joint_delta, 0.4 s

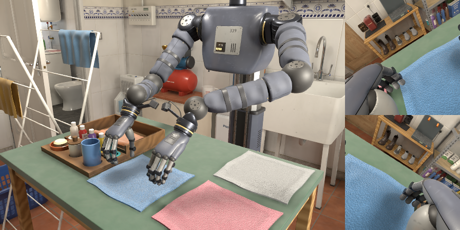R joints 40 12 -42 74 15 -63 41, 660 -68 62, 4 14 -99, 100 -1 4, 61, tips 15 9 124, 21 84 125, 4 85 125, -12 85 122, -27 87 109. L joints 66 28 -89 76 38 -47 69, 660 105 63, 3 -14 -99, -100 2 -4, 61, tips 15 -9 125, 21 -85 125, 4 -85 126, -12 -85 122, -28 -87 109. Torso joints 811. Base. Camera 1237 634 507, -73 -61 -32, -64 77 -1

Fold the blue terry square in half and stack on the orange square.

R487490495459485547502499t500500500i500500500m500500500r500499500l500500500 L481484483462477535518499t500500500i500500500m500500500r500500500l500500500 T499 B500500500
